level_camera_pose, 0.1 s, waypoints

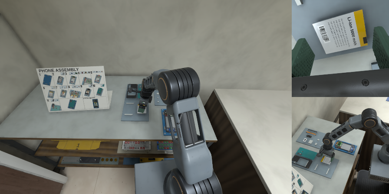R -26 631 515, -22 98 2, 12 1 99, 90. Base. Head -6 47. Camera 691, 0 73 68, 100 0 0
R494658379478598502512501599090 B500500500 E500500

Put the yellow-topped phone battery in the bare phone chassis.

R490662379479598500501501600090 E499500
